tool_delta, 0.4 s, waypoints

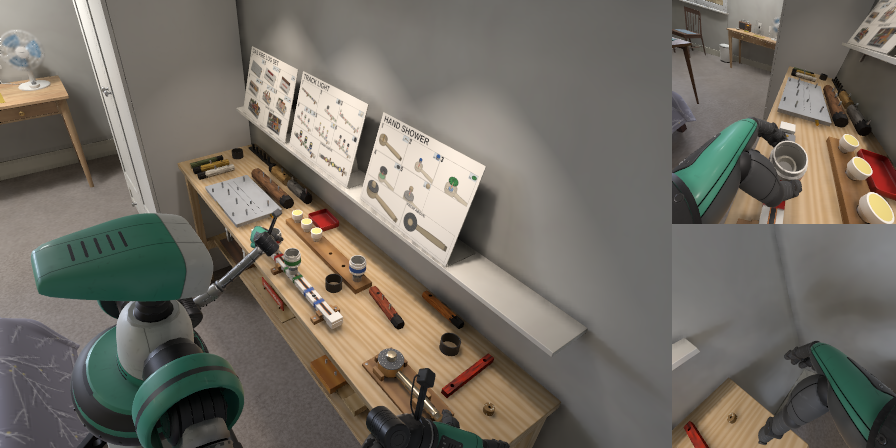R 271 827 484, 47 64 61, 79 -1 -61, 96, tips 15 -12 123, 21 106 124, 4 106 125, -13 107 122, -28 104 102. L -220 989 1319, 38 64 66, 86 1 -51, 50, tips 16 -15 124, 24 -79 125, 7 -80 125, -10 -43 56, -22 -42 51. Base. Camera 1096, 0 58 82, 100 -1 0

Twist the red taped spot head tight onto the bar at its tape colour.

R500500500t500500500i500500500m500500500r500500500l500500500 L500499501473500521485t506456485i497524495m499523494r500500500l500500500 B500500500
